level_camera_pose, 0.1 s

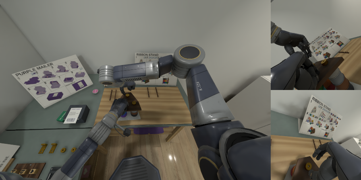R -55 437 398, 1 100 1, 61 -1 79, 36, tips 14 22 124, 24 73 125, 7 73 125, -10 40 62, -21 39 57. L -53 487 316, 22 81 55, -29 59 -75, 0, tips 21 -44 80, 17 -51 125, 6 -44 75, -10 -40 66, -23 -38 59. Base. Camera 641, 0 73 68, 100 0 0
R486609349501600501561499579036t500500500i500500500m500500500r500500500l500500500 L487622329522581555471559425000t500500500i500500500m500500500r500500500l500500500 B500500500

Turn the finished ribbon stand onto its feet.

R486608350501600501546499589036t500499500m500500499r500499503l500500501 L487625329520582553471557423000i500503499
